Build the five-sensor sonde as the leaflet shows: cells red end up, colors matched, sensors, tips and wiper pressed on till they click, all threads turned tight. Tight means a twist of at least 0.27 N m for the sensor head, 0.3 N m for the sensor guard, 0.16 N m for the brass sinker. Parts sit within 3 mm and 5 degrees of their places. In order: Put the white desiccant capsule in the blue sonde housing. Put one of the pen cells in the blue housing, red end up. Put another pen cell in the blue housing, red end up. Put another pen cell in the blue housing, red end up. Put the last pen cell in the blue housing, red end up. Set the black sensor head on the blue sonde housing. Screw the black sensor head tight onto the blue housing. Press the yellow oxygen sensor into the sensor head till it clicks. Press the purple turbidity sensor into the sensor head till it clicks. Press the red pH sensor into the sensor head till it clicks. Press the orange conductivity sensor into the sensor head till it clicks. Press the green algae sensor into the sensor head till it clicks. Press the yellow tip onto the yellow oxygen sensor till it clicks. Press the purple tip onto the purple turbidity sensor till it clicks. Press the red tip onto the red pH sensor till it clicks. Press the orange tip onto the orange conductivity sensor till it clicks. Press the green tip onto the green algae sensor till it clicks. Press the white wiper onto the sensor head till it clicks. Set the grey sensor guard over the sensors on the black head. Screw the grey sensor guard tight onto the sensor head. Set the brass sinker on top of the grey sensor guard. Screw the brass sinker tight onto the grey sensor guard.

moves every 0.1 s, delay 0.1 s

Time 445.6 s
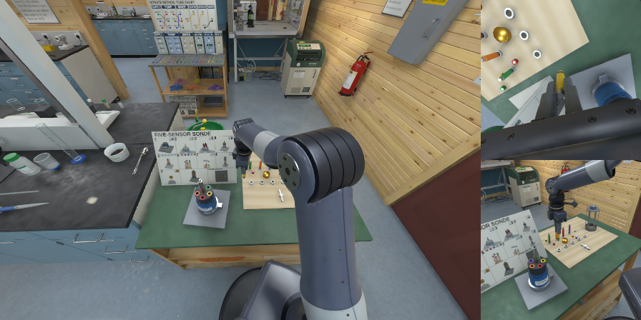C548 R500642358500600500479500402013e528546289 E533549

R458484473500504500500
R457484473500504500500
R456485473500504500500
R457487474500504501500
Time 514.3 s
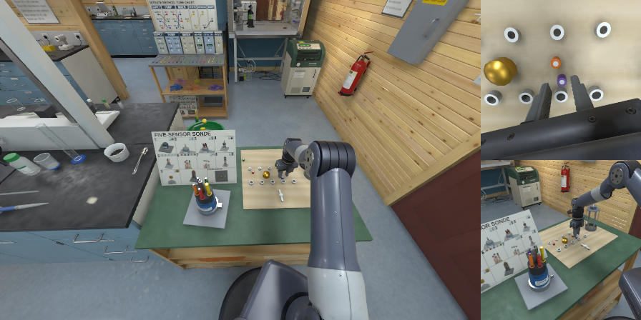C548 R558684382500600500596500528032e554574315 E533549

R501512499
R501506499
R501501499
hold
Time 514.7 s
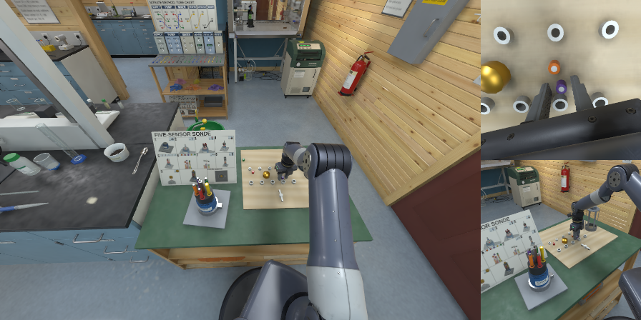C548 R558689382500600500596500528032e554578316 E533549

R500499499500500500468
hold
hold
hold
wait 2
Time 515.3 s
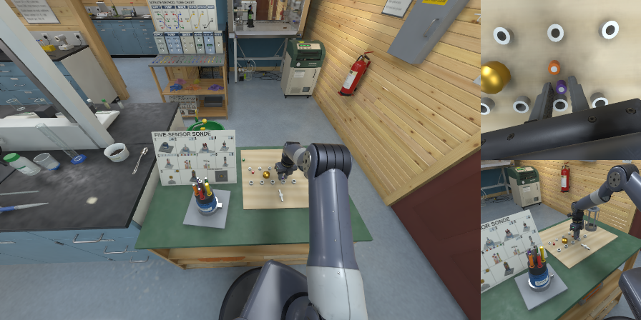C548 R558689382500600500596500528021e554578316 E533549

R501499499
hold
hold
hold
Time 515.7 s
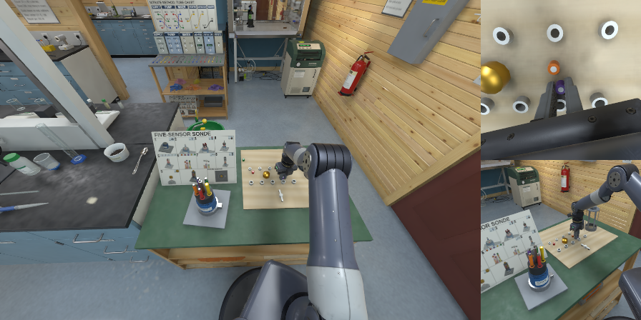C548 R559689382500600500596500528014e554578316 E533549

R499488498
R497475498500499500500
R490465495500498500500
R482461492500497500500
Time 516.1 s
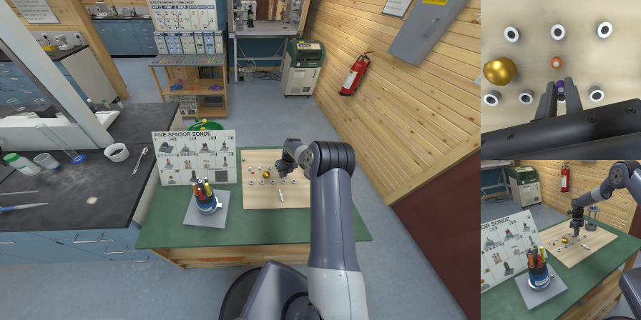C548 R557682382500600500596500528014e554574315 E533549

R473461490500496500500
R467465487500496500500
R462469485500496500500
R459472484499496500500
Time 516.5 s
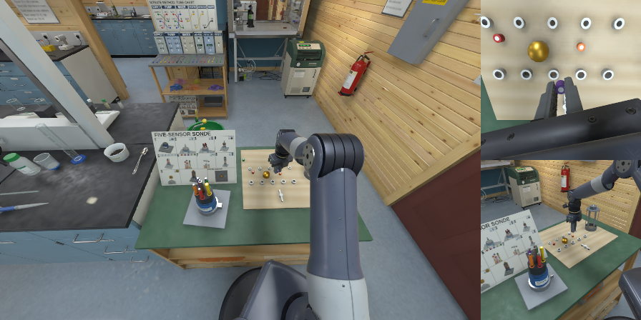C548 R545666377500600501594499534014e548562308 E533549

R457475483499497500500
R456477483500497501500
R456479483500496501500
R456480483500496500500
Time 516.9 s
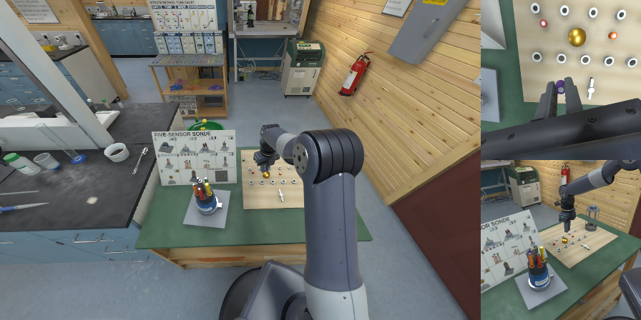C548 R526656370500600500592500539014e539554300 E533549

R455480483500496500500
R456481483500496501500
R456481483500496501500
R455480483500497500500
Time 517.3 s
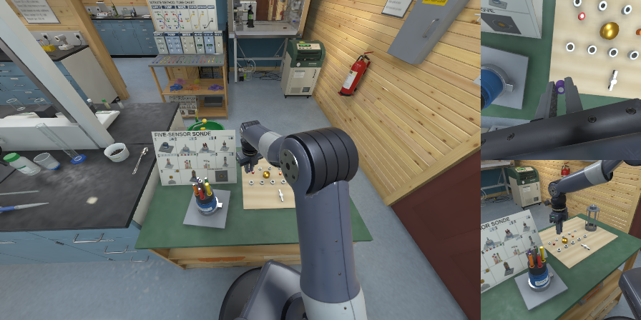C548 R506647363500600500590500545014e530549293 E533549

R456480484500497500500
R456481484500496500500
R455481483500496501500
R456480483500496501500
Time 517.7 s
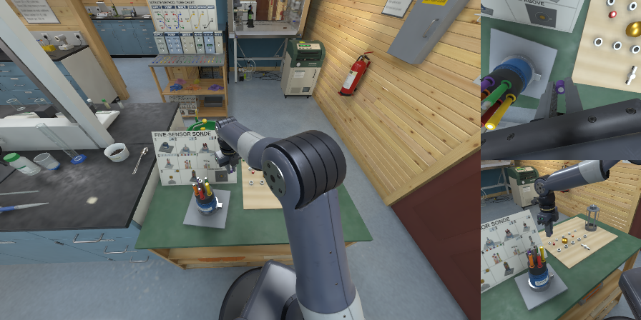C548 R486639356501600500587499549014e522547287 E533549

R455480483499496500500
R455481483499497500500
R455484483500497501500
R459489484500496501500
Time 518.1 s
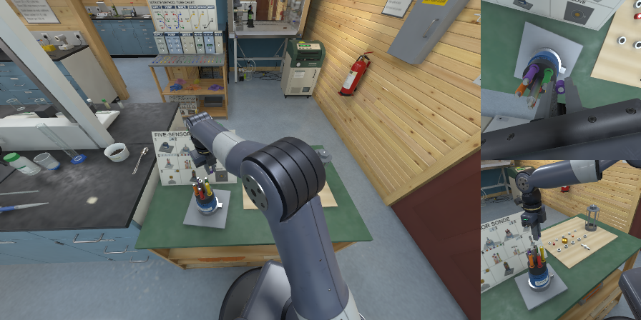C548 R466630348500600500584500554014e514547284 E533549

R470502488500497500500
R483514493500498500500
R493512497
R499504499
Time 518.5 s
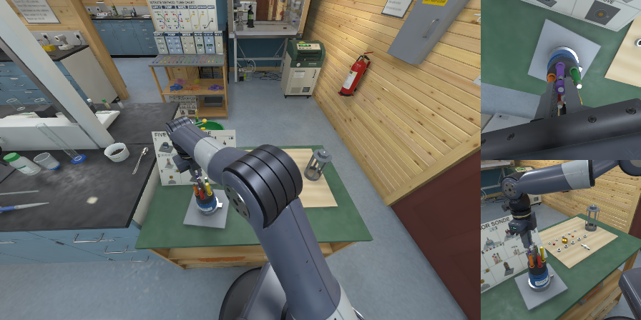C548 R454633344501600500582500557014e507550283 E533549

hold
hold
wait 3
R502500500
hold
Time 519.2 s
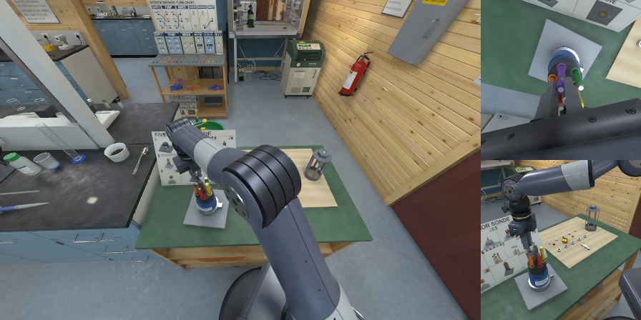C548 R454633344500600500582500557014e507551283 E533549

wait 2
R501500499
R501503499
R501504499
R501505499
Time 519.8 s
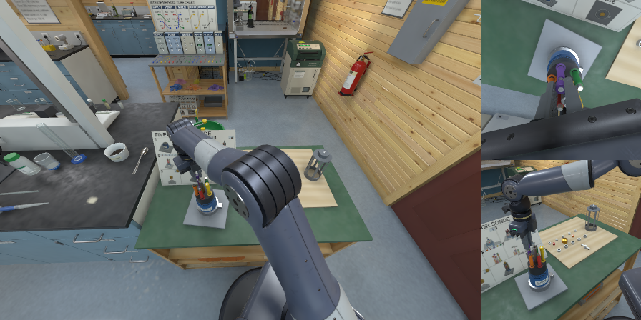C548 R454634344500600500582500557014e507551283 E533549

R501505499
R501505499
R501507499
R501507499
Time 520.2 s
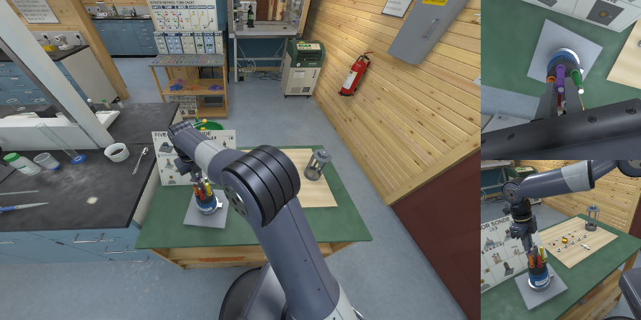C548 R454636344500600500582500557014e507551283 E533549

R501507499
R501508499
R501509499
R501507499
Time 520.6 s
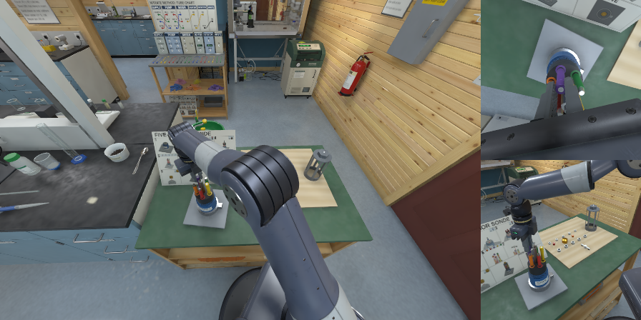C548 R454637345500600500582500557014e506552284 E533549

R501508499
R501510499
R501500499500500500500
hold
hold
